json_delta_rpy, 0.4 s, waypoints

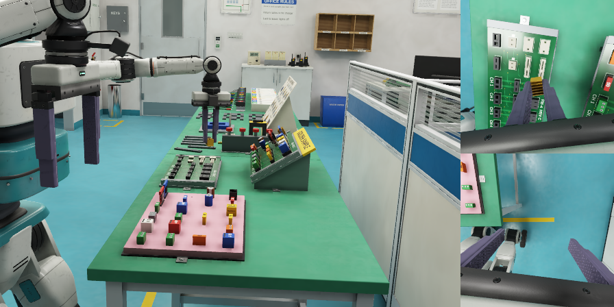R 360 -301 1061, 0 0 -100, 0 -100 0, 128. L 368 649 915, 0 -1 -100, 91 42 -1, 21. Base. Camera 753 -1013 1280, -18 96 -24, 98 19 3

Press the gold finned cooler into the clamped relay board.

{"right": {"position": {"x": 0.1, "y": 0.0, "z": -0.1}, "rotation": {"roll": 0.0, "pitch": 0.1, "yaw": 0.0}}, "left": {"position": {"x": -2.5, "y": 71.4, "z": -20.3}, "rotation": {"roll": 0.6, "pitch": 0.0, "yaw": -15.7}, "grip": 0.00}}
